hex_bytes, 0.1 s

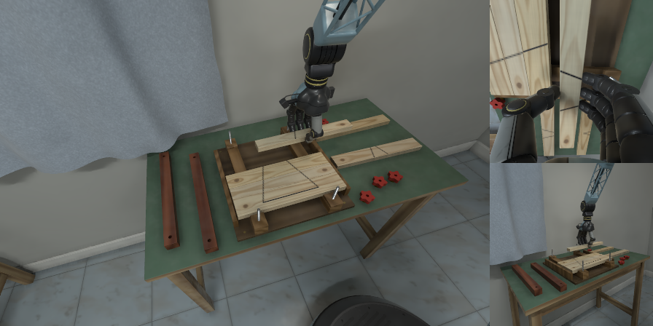R 176 491 576, -1 100 4, -28 -4 96, 32, tips 0 -31 175, 30 25 177, 0 25 177, -30 24 178. Base. Camera 1385, -4 74 67, 100 5 0

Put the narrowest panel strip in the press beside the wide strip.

90A7F9836800800800E23800800800800800800800800800800800800800800800
